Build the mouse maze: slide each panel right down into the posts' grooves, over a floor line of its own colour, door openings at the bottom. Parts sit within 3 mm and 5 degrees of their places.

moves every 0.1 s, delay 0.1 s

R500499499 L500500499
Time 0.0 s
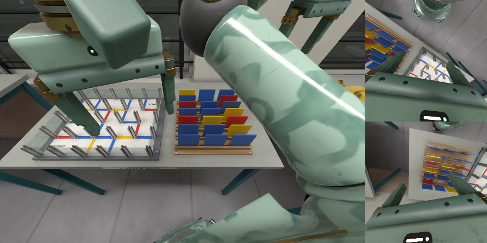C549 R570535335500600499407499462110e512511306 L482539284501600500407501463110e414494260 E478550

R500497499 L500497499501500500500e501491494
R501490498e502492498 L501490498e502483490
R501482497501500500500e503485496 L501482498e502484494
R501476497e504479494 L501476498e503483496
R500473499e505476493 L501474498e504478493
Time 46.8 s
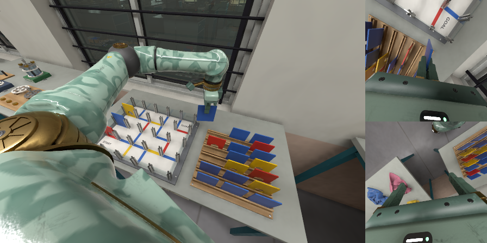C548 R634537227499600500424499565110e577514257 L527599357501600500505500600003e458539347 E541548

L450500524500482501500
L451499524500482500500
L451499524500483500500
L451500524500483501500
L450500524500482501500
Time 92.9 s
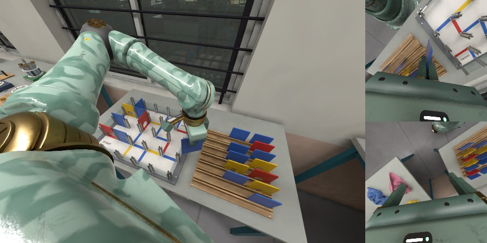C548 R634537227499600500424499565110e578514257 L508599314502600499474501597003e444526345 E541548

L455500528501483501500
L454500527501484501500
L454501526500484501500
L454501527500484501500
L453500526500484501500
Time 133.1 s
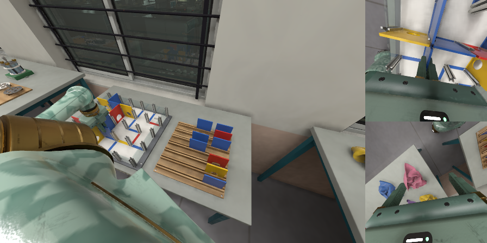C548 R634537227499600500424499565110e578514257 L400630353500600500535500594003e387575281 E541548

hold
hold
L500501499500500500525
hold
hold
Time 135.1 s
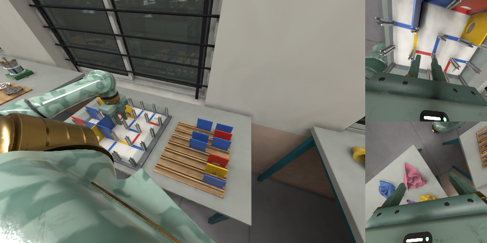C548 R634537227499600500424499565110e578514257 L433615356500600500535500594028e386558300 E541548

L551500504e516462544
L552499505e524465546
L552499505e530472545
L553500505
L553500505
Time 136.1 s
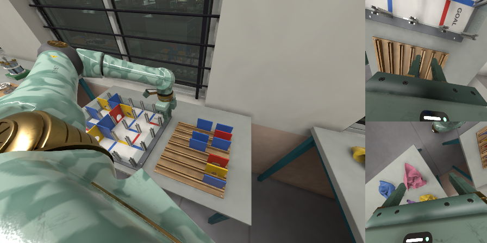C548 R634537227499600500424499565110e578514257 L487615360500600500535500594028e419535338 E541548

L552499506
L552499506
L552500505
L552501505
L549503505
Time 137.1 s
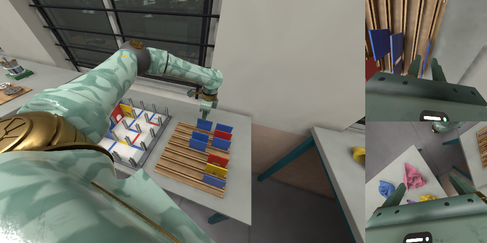C548 R634537227499600500424499565110e577514257 L532618364500600499535501594028e466537346 E541548

hold
hold
hold
L501509499
L501519499500500500492
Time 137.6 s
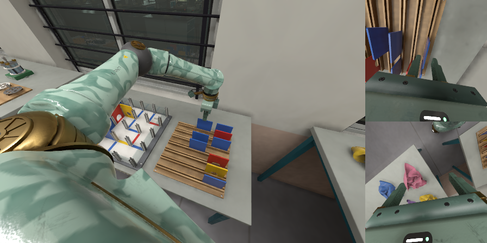C548 R634537227499600500424499565110e578514257 L533618365501600500535500594028e467537346 E541548

L501526499
L500526500500500500494
L499522499
L499514499
L500507499
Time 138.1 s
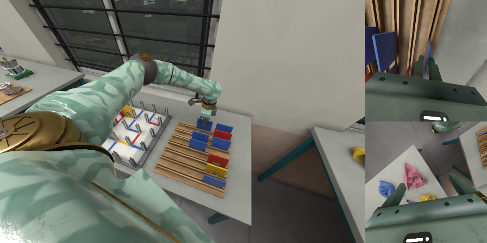C548 R634537227499600500424499565110e578514257 L533631364500600499535501594014e470546345 E541548

hold
hold
L499499500500500500486
hold
hold
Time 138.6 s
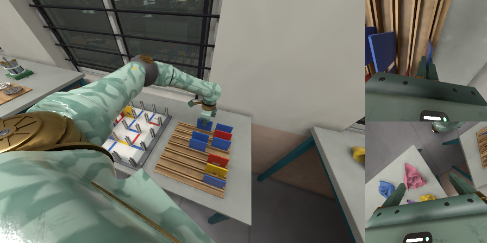C548 R634537227499600500424499565110e578514257 L533632364500600499535501594003e470546345 E541548

hold
L500498500
L500493500
L500486500
L500475499
L500465499e494478502
L500458500e493474501
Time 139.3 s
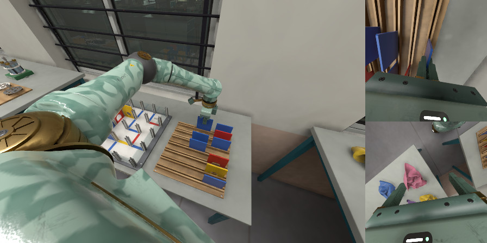C548 R634537227499600500424499565110e577514257 L533626364500600499535500594003e469543345 E541548

L499455500500499500500e491473500
L495458501500496500500
L488464504500492500500
L479472507500487500500
L470479510500483500500
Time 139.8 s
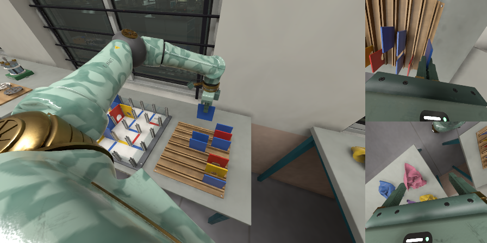C548 R634537227499600500424499565110e577514257 L531605365501600500529500596003e463530346 E541548

L461489513499482500500
L455496516499481501500
L452499517500481501500
L451499517500481500500
L451500516500481500500e462501493
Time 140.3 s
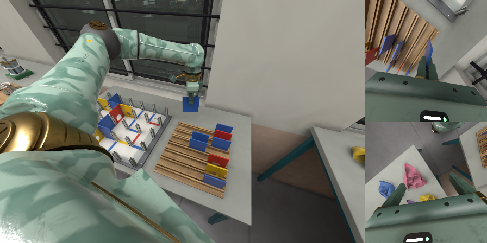C548 R634537227499600500424499565110e578514257 L510599373501600500496500600003e445527345 E541548

L451500516500481500500
L452500516500481501500
L452499517500481501500
L451499517500481501500
L450499517500481500500
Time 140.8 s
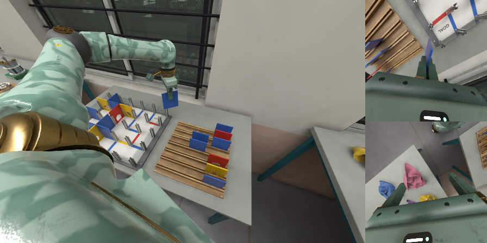C548 R634537226499600500424499565110e578513257 L484599382501600500461501592003e426529340 E541548

L452499516500481500500
L452500516500481501500
L451500517501481501500
L451499517501481500500
L451499517500481500500
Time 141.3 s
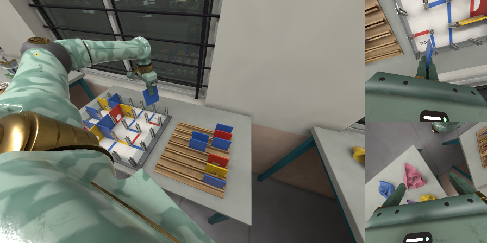C548 R634537226499600500424499565110e577514257 L457599391501600500431501572003e413533334 E541548

L453499517500481501500
L459499514500481501500
L466498511501482501500
L475498508501485501500
L485499505500490501500
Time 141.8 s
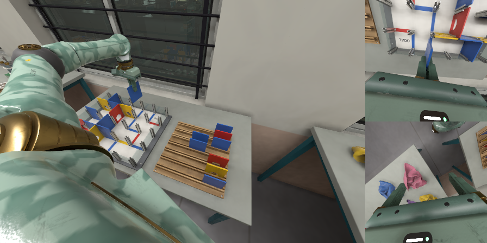C548 R634537226499600500424499565110e578514257 L434598400501600500410501544003e409536332 E541548

L493499503500495500500
hold
hold
hold
L501504500
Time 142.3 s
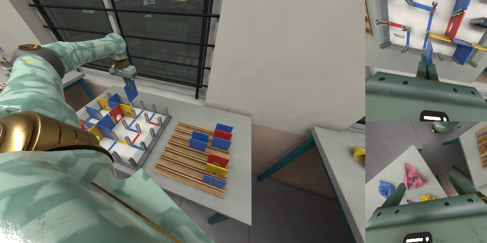C548 R634537226499600500424499565110e578514257 L430598401501600500406501535003e409536332 E541548

L502510500500499500500
L502517500
L501521499
L499523499
L499522499
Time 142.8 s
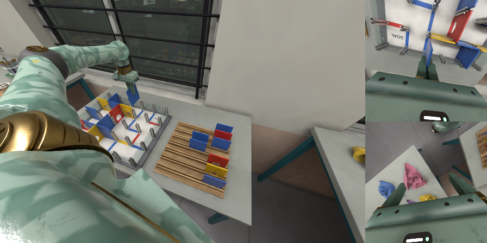C548 R634537226499600500424499565110e578514257 L431606401501600500406501534003e410537333 E541548

L499521499
L500521499
L500525500
L500529500
L499529499
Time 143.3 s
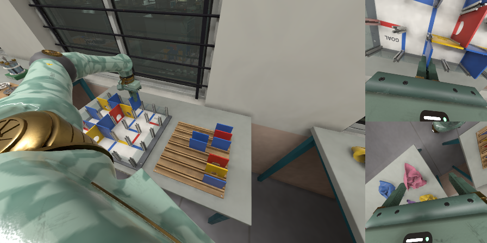C548 R634537226499600500424499565110e578514257 L431620401501600500406501534003e413540335 E541548

L499526499
L500520499
L500513500500500500500
L500506500
hold
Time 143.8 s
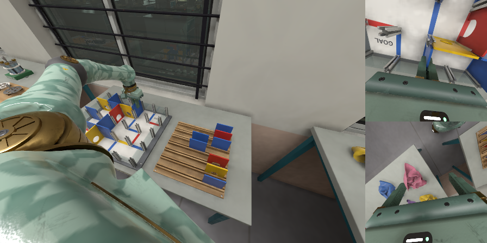C548 R634537226499600500424499565110e578514257 L431631401501600500406501534003e417544337 E541548

hold
hold
L499500499500500500525
hold
L500500500
hold
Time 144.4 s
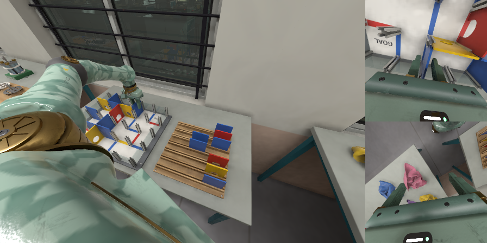C548 R634537226499600500424499565110e578514257 L430631401501600500406501534028e418544337 E541548

L500494500
L500485500
L500475500
L500469499
L502469498500502500500
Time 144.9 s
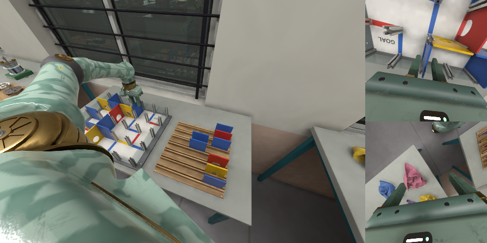C548 R634537226499600500424499565110e578514257 L431625401501600500406501534028e415542336 E541548

L507474496500506500500
L515483491500510500500
L523493485500515500500
L532499480500518500500
L539500475499519500500
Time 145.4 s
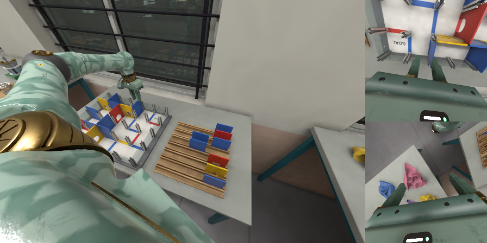C548 R634537226499600500424499565110e578514257 L437614398501600501412501548028e410539333 E541548

L543500472499520500500
L545500472500520499500
L545500472500519499500e507496505
L545499472499519500500e512494508
L544499472499519500500e514495509
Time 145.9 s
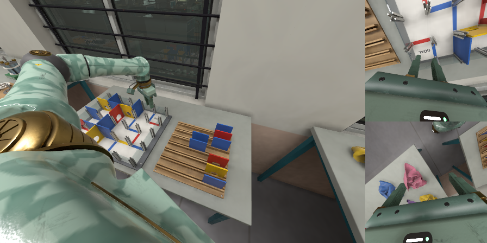C548 R634537227499600500424499565110e578514257 L459615384501600501435500576028e411539333 E541548

L544500472500519499500e516497510
L545500472500519499500
L545499472500519500500
L544499472499519500500
L544500472499519500500
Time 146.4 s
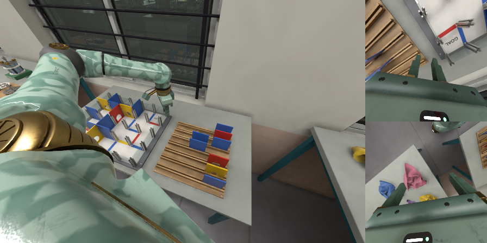C548 R634537226499600500424499565110e578514257 L483614369501600501466500594028e421537339 E541548

L544500472500519499500
L545499472500519499500e536495511
L544500472500519500500
L544501472500519500500
L541504474500519500500
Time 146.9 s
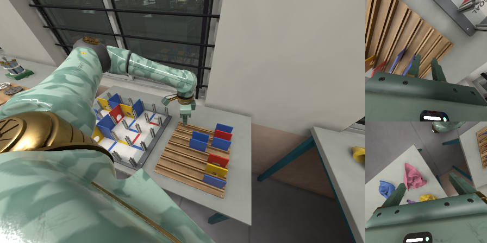C548 R634537227499600500424499565110e578514257 L507615354501600500501500600028e440535345 E541548

L534505479500519499500
L526505484500517499500
L517504489500512500500
L510502493500507500500
hold
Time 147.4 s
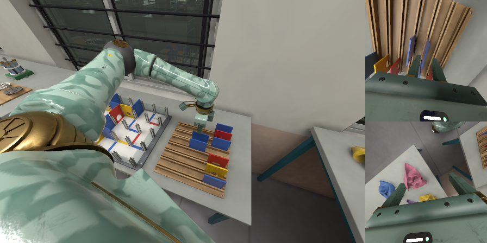C548 R634537227499600500424499565110e578514257 L524617343500600500532500595028e456537347 E541548

L500499499500501499500
hold
hold
hold
L499510501
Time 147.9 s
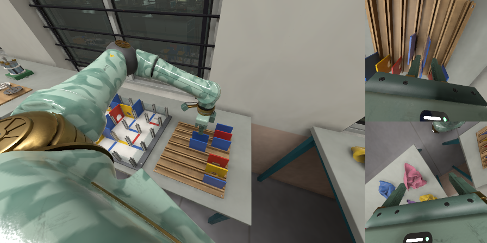C548 R634537227499600500424499565110e578514257 L525617342501600500535500594028e457537347 E541548

L499520501500500500492
L499526500
L499527499500500500493
L500523499
L500515499
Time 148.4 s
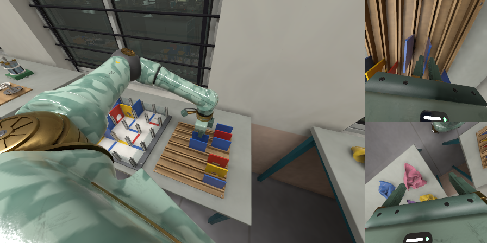C548 R634537227499600500424499565110e578514257 L525628343501600500535500594014e458543347 E541548

L500507500
hold
hold
L499499499500500500486
hold
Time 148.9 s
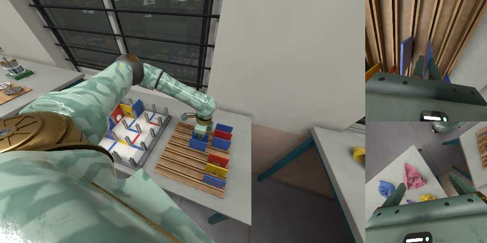C548 R634537227499600500424499565110e578514257 L525632342501600500535500594014e459546346 E541548

hold
hold
L500498500
L500493500
L500486500e499489501
L500475500
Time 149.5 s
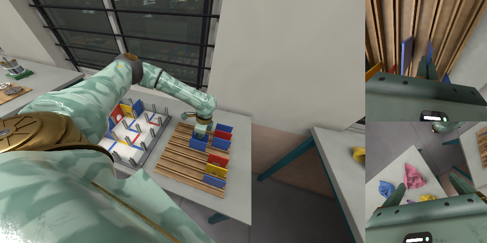C548 R634537227499600500424499565110e578514257 L525630342501600500535500594003e459545346 E541548

L500465500
L500459499
L499456500500499500500
L495458502500496500500
L490463504500492501500
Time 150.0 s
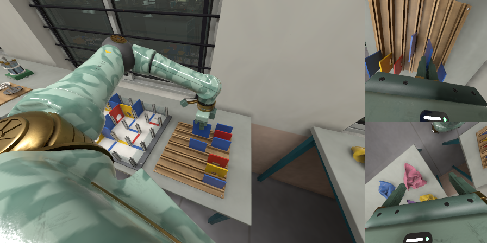C548 R634537227499600500424499565110e577514257 L524610343501600500534499594003e455535347 E541548

L480472507499487501500
L471480510499483500500
L461489513500481500500
L454496516500481500500
L452499517500481500500
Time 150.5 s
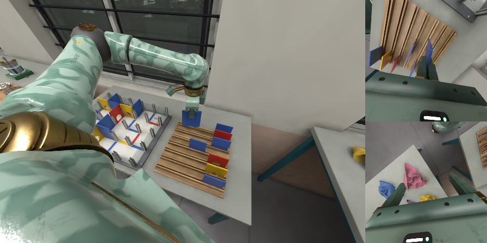C548 R634537227499600500424499565110e578514257 L510599348501600500506500600003e441528345 E541548

L452500517500481501500
L452500517500481501500
L451500518500481501500
L452500518500481500500
L452500517500481500500
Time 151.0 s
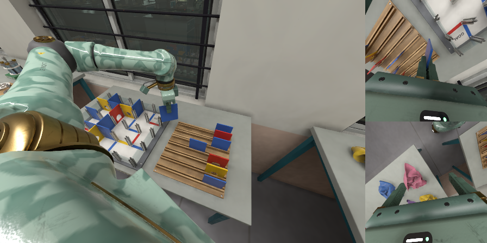C548 R634537227499600500424499565110e578514257 L481599359502600500468501595003e413534334 E541548

L451499517500480501500
L451499518500480501500
L452499518500481501500
L452500517500481501500
L452500518500481501500
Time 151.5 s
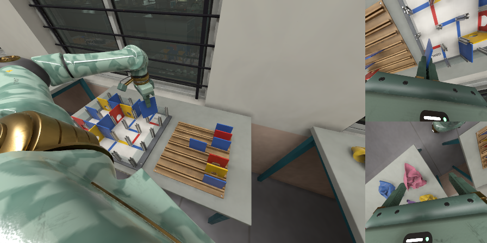C548 R634537227499600500424499565110e578514257 L458599367502600499439502579003e400540325 E541548

L452500518500481501500e487512482
L452499518501481500500
L453499517501481500500
L458500515500481501500
L466500513500482501500
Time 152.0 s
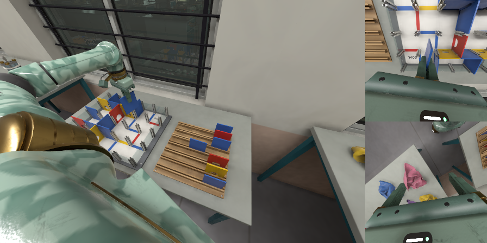C548 R634537227499600500424499565110e578514257 L432599377503600500415502552003e393545316 E541548

L476499509500485501500
L485499505501490501500
L493499503501495501500
hold
hold
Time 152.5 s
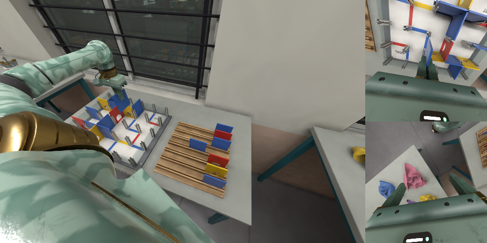C548 R634537227499600500424499565110e578514257 L423599380501600500406501535003e392545314 E541548

hold
L499504499
L499509498
L499515498e500505499
L499520499
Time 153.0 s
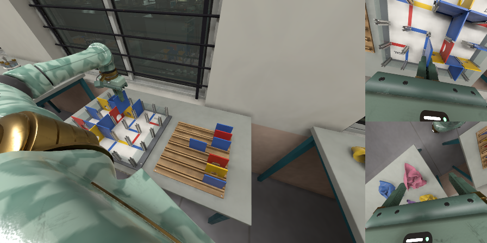C548 R634537227499600500424499565110e578514257 L423602380501600500406501535003e392545314 E541548

L500522500
L499522500
L499521500
L500522500
L500525499e503493506
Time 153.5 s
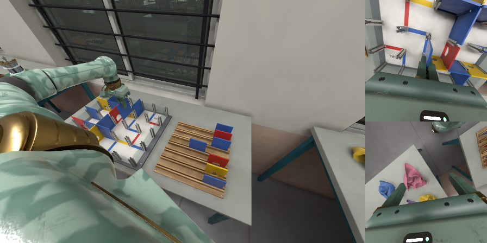C548 R634537227499600500424499565110e578514257 L422614380501600500406501535003e392546315 E541548

L499529499e505491508
L499529499e506493509
L500526499
L499520499
L499513499
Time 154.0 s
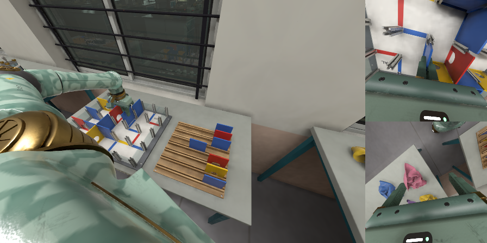C548 R634537227499600500424499565110e578514257 L423629380501600501406501535003e395543319 E541548

L499506499
hold
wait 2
L499501499500500500525
hold
hold
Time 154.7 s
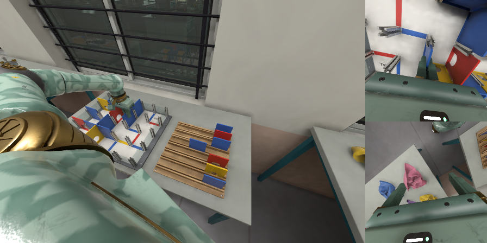C548 R634537227499600500424499565110e577514257 L422631381501600500406501534008e397543321 E541548

hold
L501493500
L501484500
L500475499
L500469500
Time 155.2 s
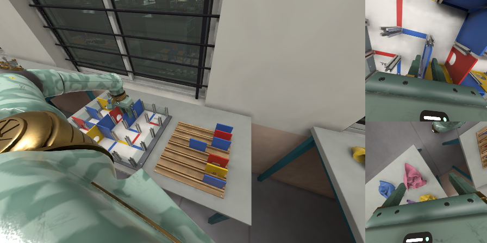C548 R634537227499600500424499565110e578514257 L423629380501600501406501535028e396543319 E541548

L503469499500502500500
L508474496500506500500
L515483492500510500500
L524493488499515500500
L533499484499518500500
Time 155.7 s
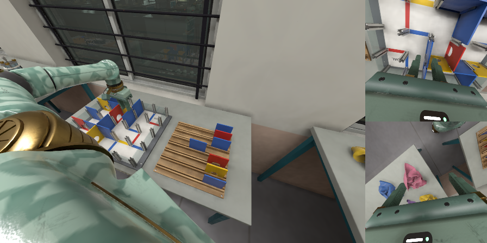C548 R634537227499600500424499565110e578514257 L426615379502600501409501542028e392543315 E541548

L540500480500519500500
L545500477500519500500
L546500477500519500500
L547499477500519500500
L547499477499519499500
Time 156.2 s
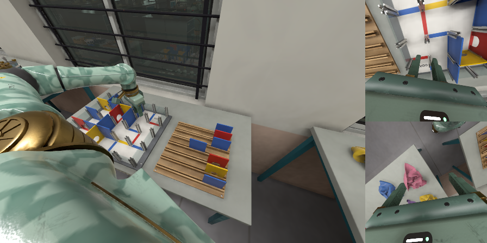C548 R634537227499600500424499565110e578514257 L447615368501600501429500571028e396542320 E541548

L547499477499519499500
L546500477500519500500
L546500476500520500500
L546499477500519499500e530495523
L546499477499519499500e534494523
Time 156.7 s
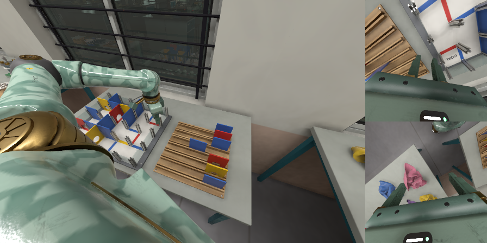C548 R634537227499600500424499565110e578514257 L472615355500600500459500591028e407541330 E541548

L546499478500519499500e537494522
L545500477500519500500e541496521
L546500477500519500500e543497519
L546500477500519499500e546498516
L546501477500519499500
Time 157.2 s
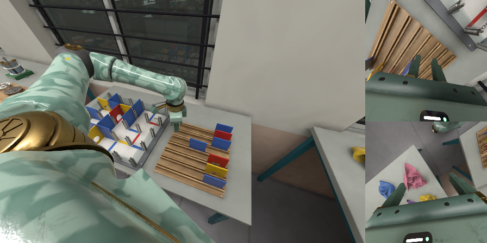C548 R634537227499600500424499565110e578514257 L497615343500600500494500600028e428538342 E541548

L542503479500519500500
L537505482500519500500
L528506486500517499500
L518504491500513499500
L509502495500507499500
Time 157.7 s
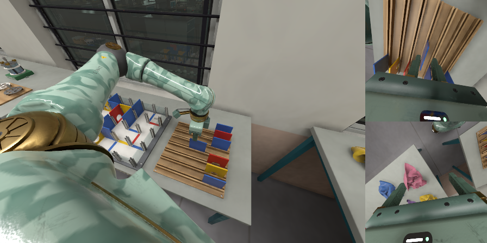C548 R634537227499600500424499565110e577514257 L519617332500600500530500595028e453539347 E541548

L503501498500503500500
hold
hold
hold
hold
L499509500
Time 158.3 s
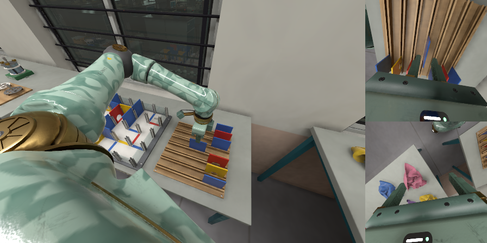C548 R634537227499600500424499565110e578514257 L521618331500600500535500594028e454540347 E541548

L499519500500500500492
L499526499
L499528499500500500494
L500523499
L500515499500500499500
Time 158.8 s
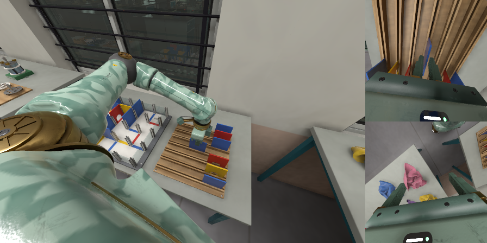C548 R634537227499600500424499565110e578514257 L521628331500600500535500594014e455546347 E541548

L499507500
L499502500
hold
L500499499500500500486
hold
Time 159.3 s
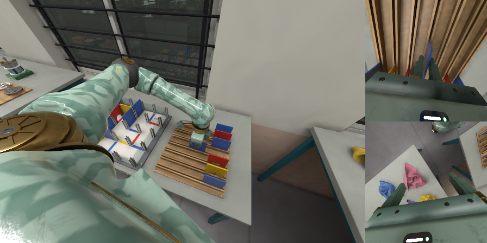C548 R634537227499600500424499565110e578514257 L521633332501600500535500594014e456548346 E541548

hold
hold
L500498500
L500493500
L500486500
L500475500
